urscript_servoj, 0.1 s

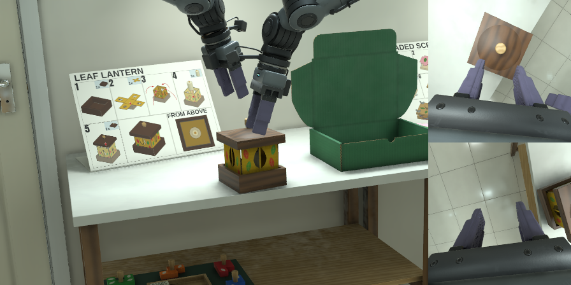R joints -51 20 -70 103 40 -41 105, -160 33 188, -6 30 -95, 98 19 0, 52. L joints -56 31 -53 129 40 -44 140, 8 75 240, 19 -26 -95, -81 -59 0, 48. Torso joints 701. Base. Camera -1527 85 481, 97 3 -23, 2 -100 -6
servoj([-0.8904, 0.3404, -1.2191, 1.8061, 0.7016, -0.7200, 1.8277]) # right
rq_move(113) # right
servoj([-0.9772, 0.5389, -0.9275, 2.2509, 0.6906, -0.7597, 2.4393]) # left
rq_move(126) # left
set_torso([0.701])
set_base([0.000, 0.000, 0.0000])

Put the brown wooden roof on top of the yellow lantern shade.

servoj([-0.8904, 0.3401, -1.2193, 1.8060, 0.7030, -0.7202, 1.8268]) # right
servoj([-0.9705, 0.5840, -0.9707, 2.2844, 0.7441, -0.7577, 2.4359]) # left
